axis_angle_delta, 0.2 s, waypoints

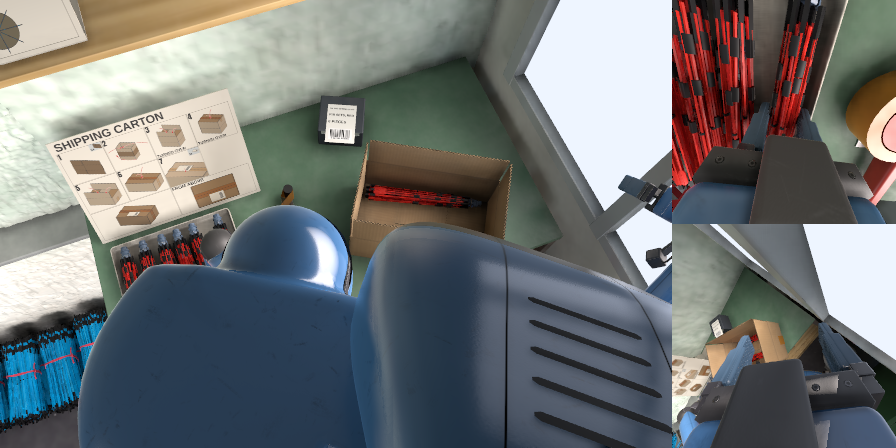R 594 -209 447, 53 34 -78, 12 -94 -33, 94. L 206 515 27, 8 9 -99, 75 -67 0, 41. Base. Camera -58 82 1416, 32 17 -93, 47 -88 0

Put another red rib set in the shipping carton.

right position: 0.0 0.0 0.0
left position: 0.0 0.0 3.6; rotation: 0.94 -0.28 0.18 0.1; gripper: 0.1
base: 0.0 0.0 0.0
